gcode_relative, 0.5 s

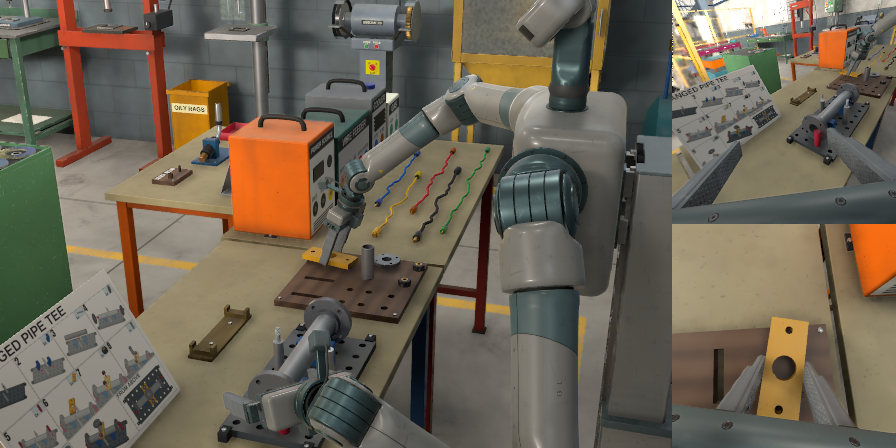R 660 -549 24, 33 -8 -94, -23 -97 0, 56. L 428 423 262, 65 -65 -41, -71 -71 0, 128. Base. Camera -8 1430 986, 29 -88 -38, -95 -31 -1

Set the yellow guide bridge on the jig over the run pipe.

T1 G91 G1 X-0.6 Y-0.8 Z14.7 A0.0 B0.1 C0.0 S45.6
T2 G91 G1 X0.3 Y-0.3 Z0.0
